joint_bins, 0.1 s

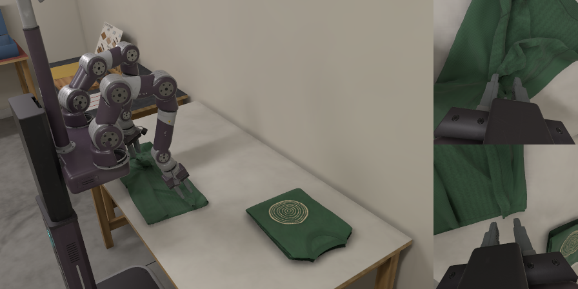R joints 8 23 61 112 0 -36 -94, 320 -223 94, 34 -5 -94, 94 -5 35, 30. L joints 8 45 29 128 -1 -29 108, 290 220 84, 12 1 -99, 90 43 11, 28. Torso joints 822. Base. Camera -291 -1532 1137, 44 74 -50, 84 -54 -6

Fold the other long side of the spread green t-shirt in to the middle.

128 128 128 128 128 128 128 82 130 127 121 125 131 147 118 84 128 128 128 128
